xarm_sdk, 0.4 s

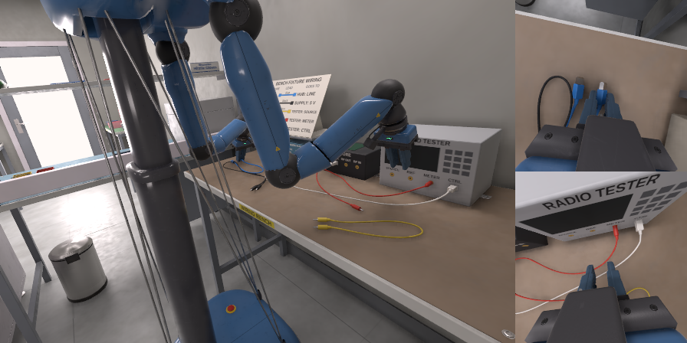R 479 -385 133, 40 0 -91, 0 -100 0, 24. L 410 433 22, 0 38 -93, 100 2 0, 18. Base. Camera -255 -742 403, 52 79 -33, 81 -58 -11
right.set_servo_cartesian([479.2, -384.9, 133.0, -179.8, -23.8, -0.1])
right.set_gripper_position(215)
left.set_servo_cartesian([410.0, 433.5, 22.2, 179.9, -22.1, 91.0])
left.set_gripper_position(165)
base.move(0.0, 0.0, 0.0)

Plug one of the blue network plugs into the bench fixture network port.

right.set_servo_cartesian([479.5, -384.9, 133.1, -179.8, -23.8, -0.1])
left.set_servo_cartesian([419.1, 383.5, 75.5, 178.3, -13.6, 81.0])
left.set_gripper_position(0)
base.move(0.0, -0.1, 0.0)
